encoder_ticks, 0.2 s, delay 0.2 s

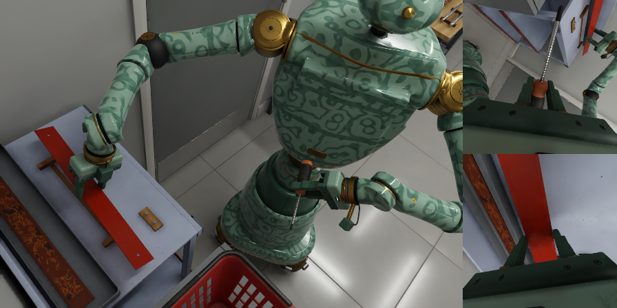R joints 56 67 -47 84 91 -97 -20, 518 -532 999, 26 -18 -95, -83 46 -32, 52. L joints 58 37 -69 126 93 -61 97, 334 -35 1036, -4 -80 -60, 7 -60 80, 26. Torso joints 379. Base. Camera 870 -167 1838, -58 -7 -81, -31 94 14
2681,2809,1515,3000,3087,944,1823,52,2703,2466,1260,3482,3101,1358,3149,26,379,0,0,2048

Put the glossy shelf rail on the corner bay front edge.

2520,2971,1499,3327,2754,1155,2088,41,2703,2467,1260,3483,3099,1358,3150,0,379,0,0,2048
